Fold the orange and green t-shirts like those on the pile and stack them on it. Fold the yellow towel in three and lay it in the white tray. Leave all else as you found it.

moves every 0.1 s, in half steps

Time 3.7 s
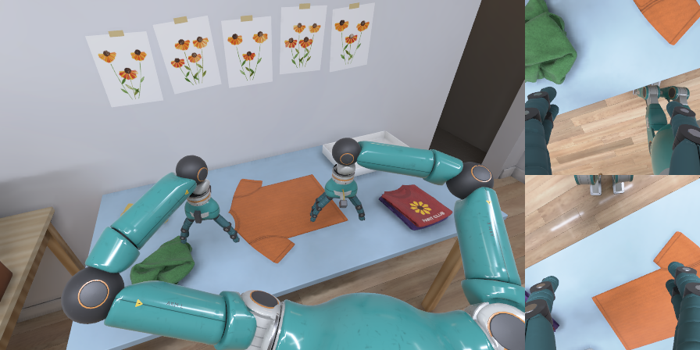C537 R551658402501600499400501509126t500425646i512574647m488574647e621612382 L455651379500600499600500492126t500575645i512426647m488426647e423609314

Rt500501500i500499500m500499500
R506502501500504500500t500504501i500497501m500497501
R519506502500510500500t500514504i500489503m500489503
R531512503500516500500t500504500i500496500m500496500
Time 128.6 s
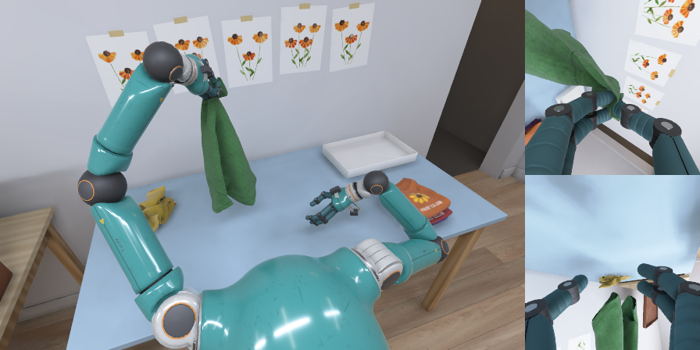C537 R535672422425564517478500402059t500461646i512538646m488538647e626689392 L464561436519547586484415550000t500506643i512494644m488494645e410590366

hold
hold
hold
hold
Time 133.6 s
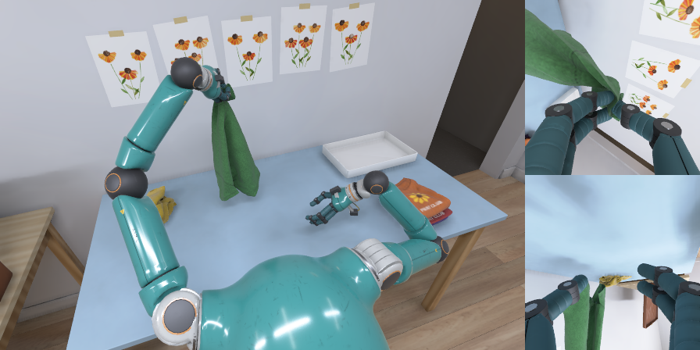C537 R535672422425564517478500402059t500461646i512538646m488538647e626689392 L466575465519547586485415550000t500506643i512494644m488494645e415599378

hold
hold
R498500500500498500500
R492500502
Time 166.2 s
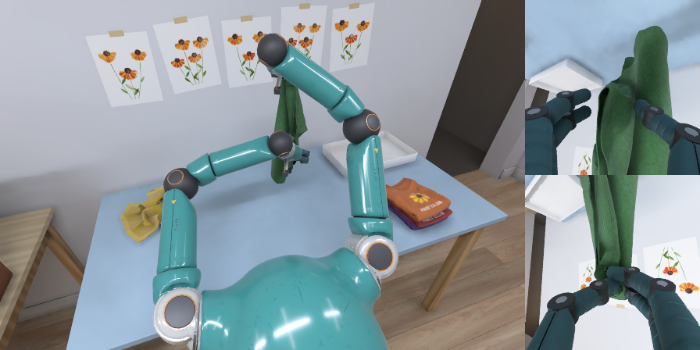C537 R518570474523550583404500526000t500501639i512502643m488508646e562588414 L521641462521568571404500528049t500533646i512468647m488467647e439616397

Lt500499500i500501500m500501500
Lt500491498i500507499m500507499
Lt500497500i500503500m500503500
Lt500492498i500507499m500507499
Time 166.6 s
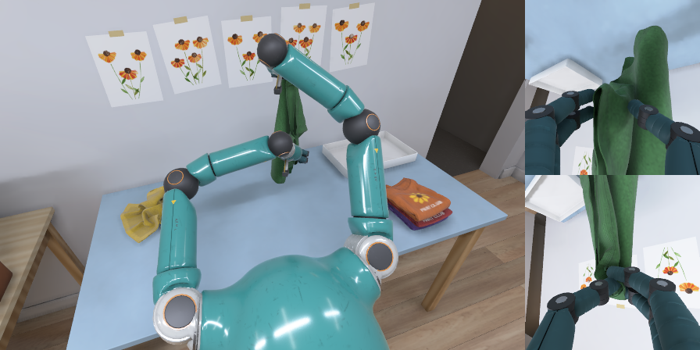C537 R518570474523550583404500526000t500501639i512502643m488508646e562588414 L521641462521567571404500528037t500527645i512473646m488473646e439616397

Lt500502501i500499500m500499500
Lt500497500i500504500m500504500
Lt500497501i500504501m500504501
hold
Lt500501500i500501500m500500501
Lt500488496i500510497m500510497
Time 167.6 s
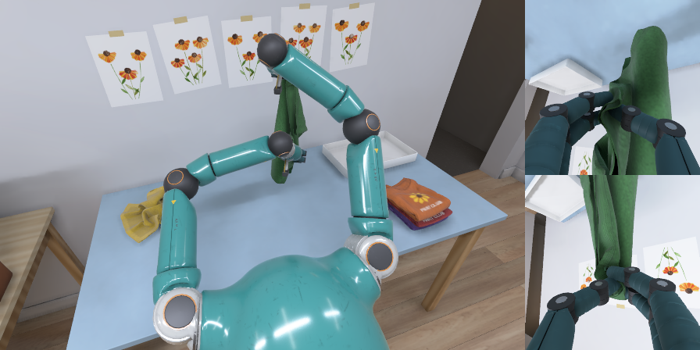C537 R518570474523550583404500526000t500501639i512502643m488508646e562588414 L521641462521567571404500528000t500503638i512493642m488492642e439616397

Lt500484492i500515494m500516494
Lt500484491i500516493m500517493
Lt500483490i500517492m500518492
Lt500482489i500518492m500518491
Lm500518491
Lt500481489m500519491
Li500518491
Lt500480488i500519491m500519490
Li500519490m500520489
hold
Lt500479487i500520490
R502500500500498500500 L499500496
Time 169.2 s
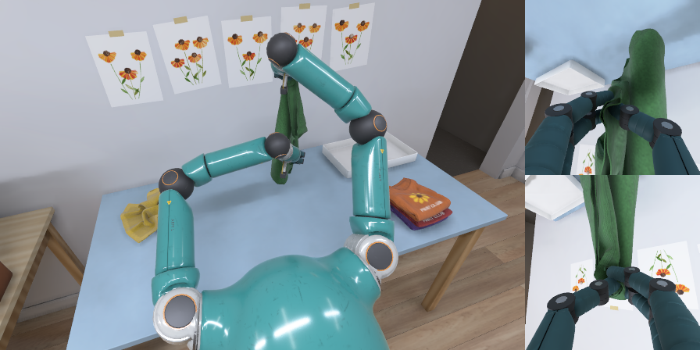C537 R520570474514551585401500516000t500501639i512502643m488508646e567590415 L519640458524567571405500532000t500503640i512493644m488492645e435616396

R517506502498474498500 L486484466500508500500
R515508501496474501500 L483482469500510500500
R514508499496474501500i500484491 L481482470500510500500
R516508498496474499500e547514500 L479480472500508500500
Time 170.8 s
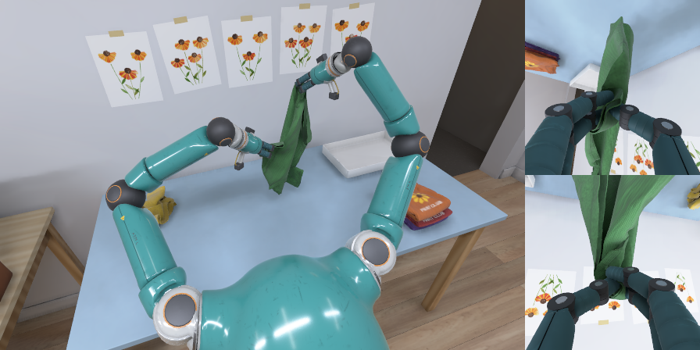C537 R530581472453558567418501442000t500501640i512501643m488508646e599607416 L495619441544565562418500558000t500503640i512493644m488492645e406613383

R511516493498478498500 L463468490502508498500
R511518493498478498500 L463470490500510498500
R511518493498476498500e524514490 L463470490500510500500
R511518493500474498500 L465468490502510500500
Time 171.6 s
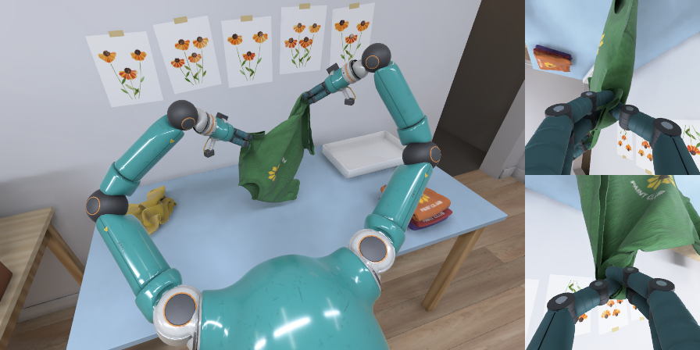C537 R534588468434560545443500418000t500501640i512500642m488508646e608614414 L481606436553564556427500569000t500503640i512493644m488492645e398614376

R509520494499474496500 L471470498502510498500
R506520492500472498500 L469472501502510498500
R508520492500472498500 L470472505502510500500
R510520491499474496500 L473472506502508500500
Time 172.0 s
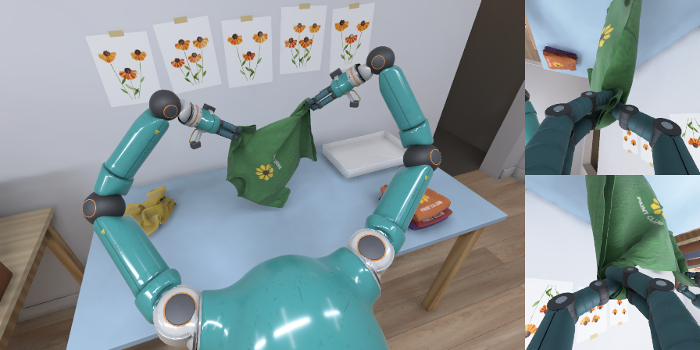C537 R536593465427562529464500407000t500501640i512500642m488508646e609617415 L473598436558563552434500575000t500503640i512493644m488492645e397614375

R508520492499474496500 L475474508502508500500
R506520492500474498500 L474474510500510498500
R506520492500474498500 L476474512500510498500
R506518492499476496500 L480478511502508500500
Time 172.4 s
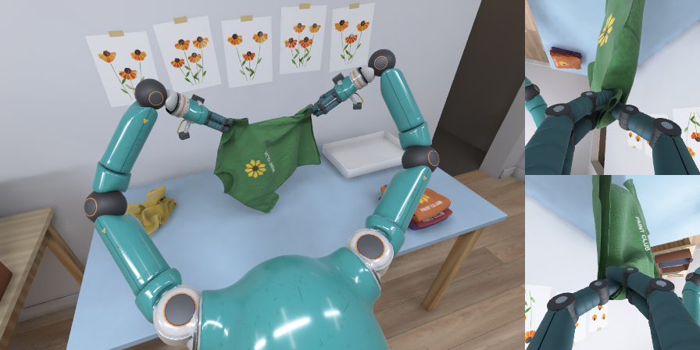C537 R538598463424564514483501401000t500501640i512500642m488508646e609619416 L468592438563562547439501579000t500503640i512493644m488492645e398613375

R503514495500482498500 L485482507502506500500
R501508496500488498500 L491490504
Rt500520487
hold
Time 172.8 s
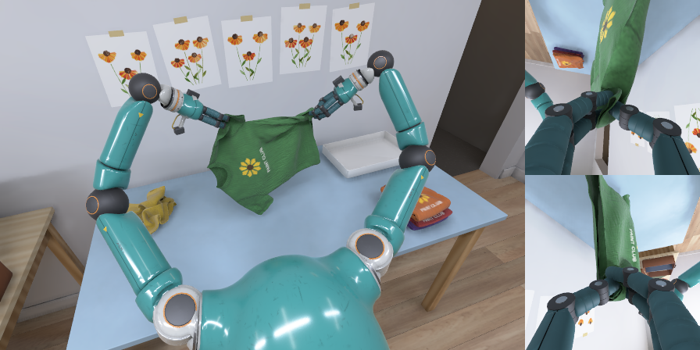C537 R538600462424565506493500400000t500501640i512500642m488508646e607619418 L466590439564561546441500581000t500503640i512494644m488492645e399612376

hold
Rm500475486
Ri500484491
hold
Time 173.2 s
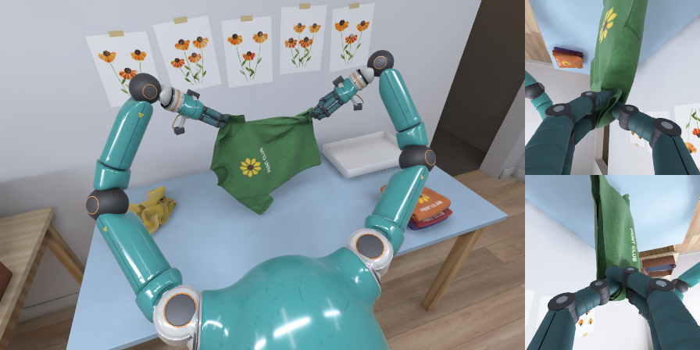C537 R538600462424565506492500400000t500501640i512500643m488508646e607619418 L466590439564561546441500581000t500503640i512494644m488492645e399612376

L500498500500502500500
hold
hold
hold
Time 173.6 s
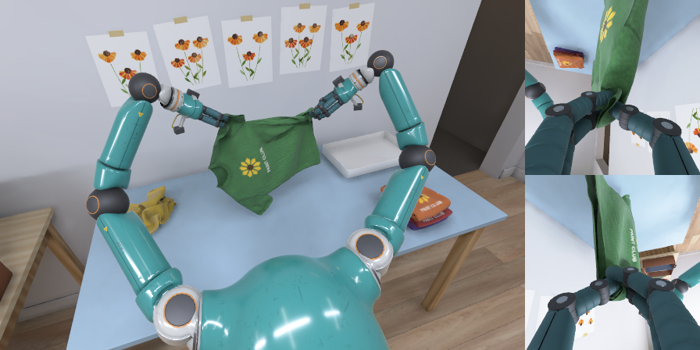C537 R538600462424565506492500400000t500501640i512500643m488508646e607619418 L466590439565561546442500581000t500503640i512494644m488492645e399612376

hold
hold
hold
hold
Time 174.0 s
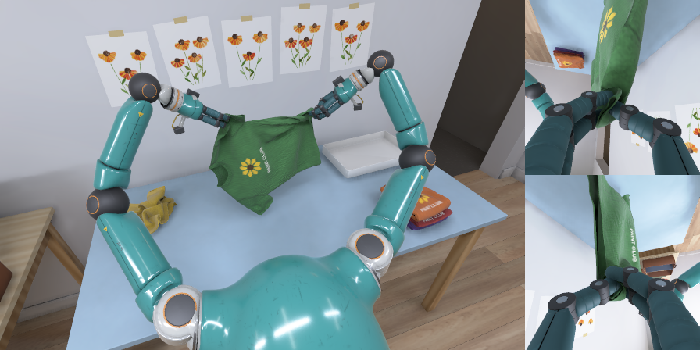C537 R538600462424565506492500400000t500501640i512500643m488508646e607619418 L466590439565561546442500581000t500503640i512494644m488492645e399612376

hold
hold
hold
hold
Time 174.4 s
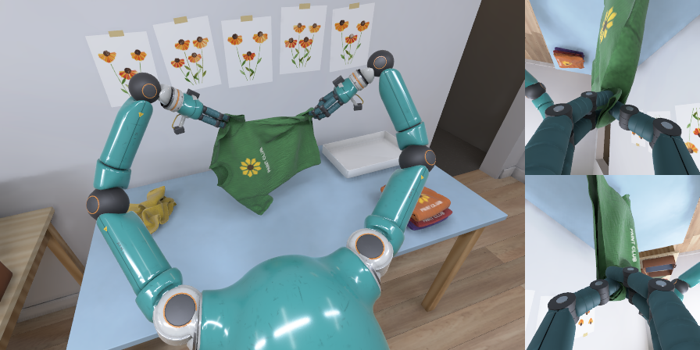C537 R538600462424565506492500400000t500501640i512500643m488508646e607619418 L466590439565561546442500582000t500503640i512494644m488492645e399612376

hold
hold
R496500511500502502500 L496500509500496500500
R491500525500506502500e493494504 L493500522500492500500
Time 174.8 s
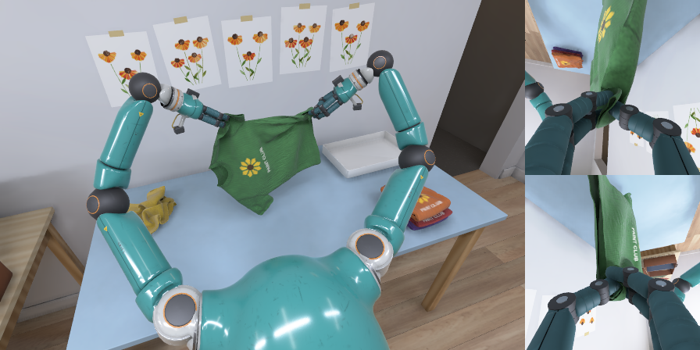C537 R538600463424564507491500400000t500501640i512500643m488508646e607619418 L466590440564561546441500581000t500503640i512494644m488492645e399612376

R488500538500510502500 L491500533502488500500
R487500544500512502500 L488500540502486500500
R484502549500512502500 L487500540500486500500
R485500551500514502500 L487498542500484500500
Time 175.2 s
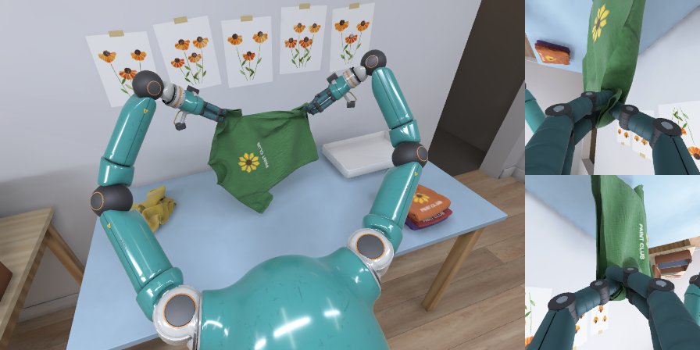C537 R535600474424563514482500402000t500501640i512500643m488508646e603618420 L463590449559561553433500574000t500503640i512493644m488492645e401611377

R485500551500514502500 L487498544502484500500
R484498549500514502500 L487500542502484498500
R484500549500516502500 L485500542502482498500
R482500549500516502500 L487500544502480500500
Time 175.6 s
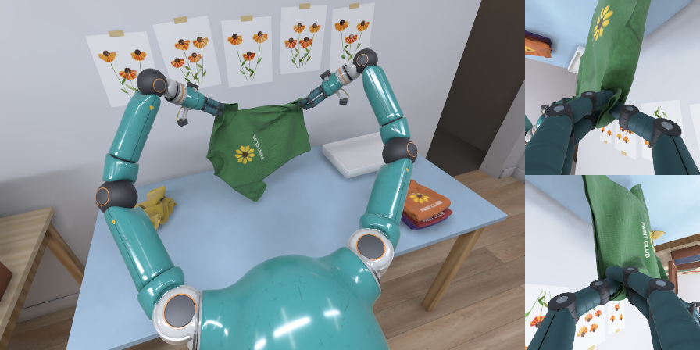C537 R531600485425562522471500404000t500501640i512501643m488508646e597617424 L460590459552560561424500564000t500503640i512493644m488492645e404610379

R484500549503516503500e479490509 L489500541502480500500
R486500548503516503500e481490506 L487500542502482500500
R486498548501518504500 L487498542502480500500
R482500549500520502500 L487500544502478500500
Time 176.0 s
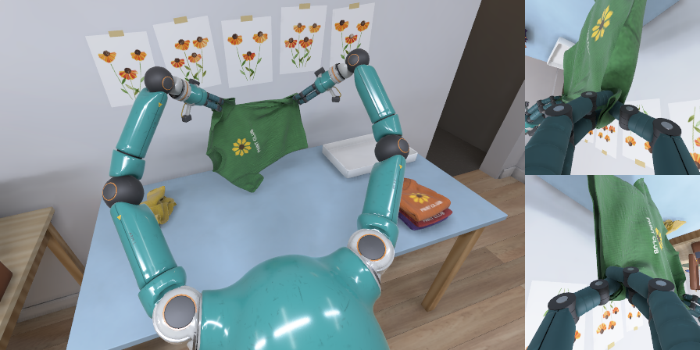C537 R529600495427561531461500408000t500501640i512501643m488508646e591615426 L457590468543559568416500554000t500503640i512493644m488492645e408608381

R483502551500520502500 L487500542502478500500
R484502549503520503500 L489502541502480500500
R486504548503520503500 L487506544502480500500
R486508548502520502500 L487508544502480500500
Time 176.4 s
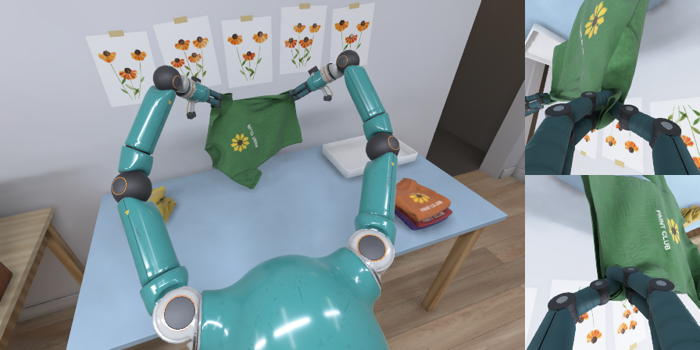C537 R525600506431559542448500415000t500501640i512501643m488508646e585614428 L454590477533558574408500540000t500503640i512493644m488493645e413607383

R484512547502522502500 L487512542502478500500
R484516547503522503500 L489516541504478499500
R484520545503522503500 L488520540504476499500
R487522542501524504500 L490524537502476500500
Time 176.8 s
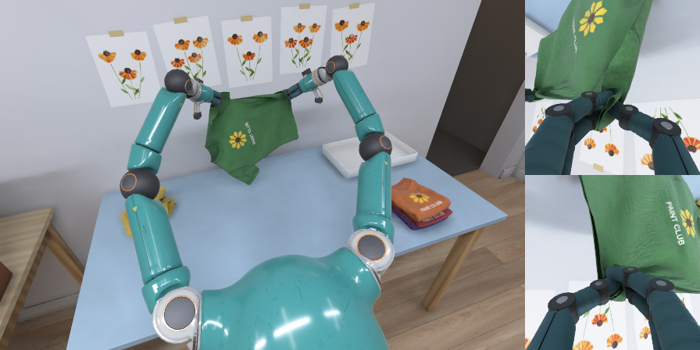C537 R522604518439557555433500426000t500501640i512501643m488508646e581615430 L451594488518557580402499522000t500503640i512493644m488493645e418607386

R489520533501520504500e497504503 L492520528502480500500
R492514520503514503500 L496514519502486500500
R498506509502508502500 L498508509
hold
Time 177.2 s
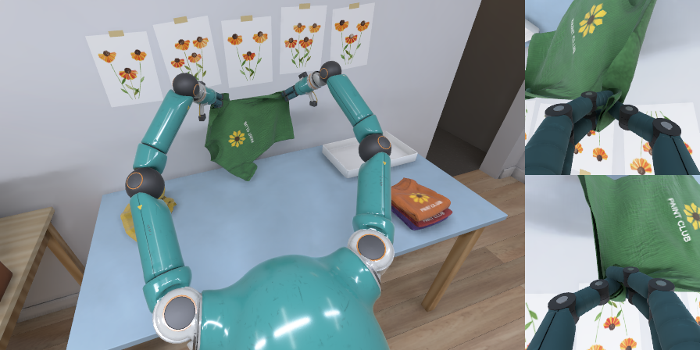C537 R520607522443555561427500432000t500501640i512501643m488508646e581617430 L450597492511556582401500514000t500503640i512493644m488493645e420608387

hold
hold
R500500500
hold
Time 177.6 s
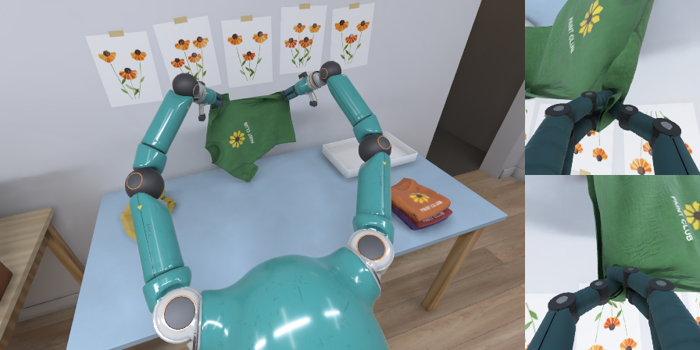C537 R520607522443555561427500432000t500501640i512501643m488508646e581617430 L450597492511556582401499514000t500503640i512493644m488493645e420608387

hold
hold
hold
hold
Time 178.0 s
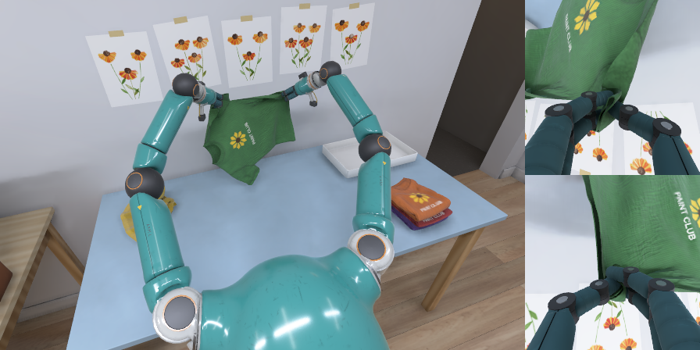C537 R520607522443555561427500432000t500501640i512501643m488508646e581617430 L450597492511556582401499514000t500503640i512493644m488493645e420608387

hold
hold
hold
hold
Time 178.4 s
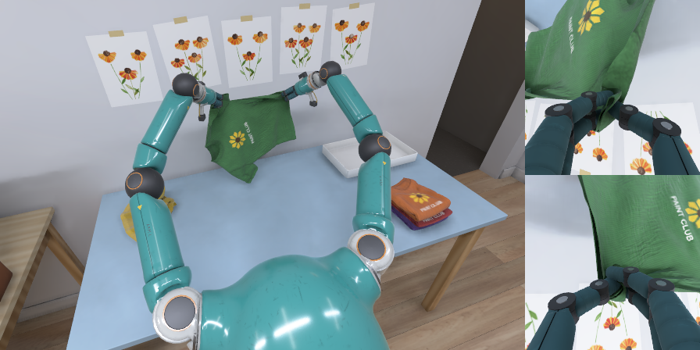C537 R520607522443555561427500432000t500501640i512501643m488508646e581617430 L450597492511556582401499514000t500503640i512493644m488493645e420608387

hold
R502510498498498498500 L501512496498502498500
R505524493495494495500 L502524489494506499500
R507538484494492493500 L504536481492508502500
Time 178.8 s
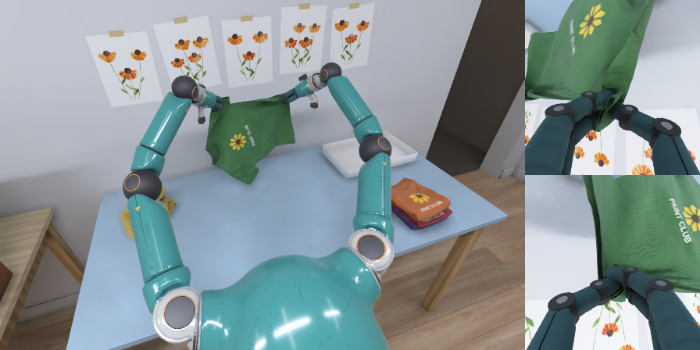C537 R521611521443558558429500430000t500501640i512501643m488508646e581617430 L450601490514558580401500517000t500503640i512493644m488493645e418609387

R507546478495492495500 L508546473492508502500
R509548475495490495500 L507548470492508502500
R509546475494488493500 L509546469492510502500
R510544473494486491500 L511546467490514502500
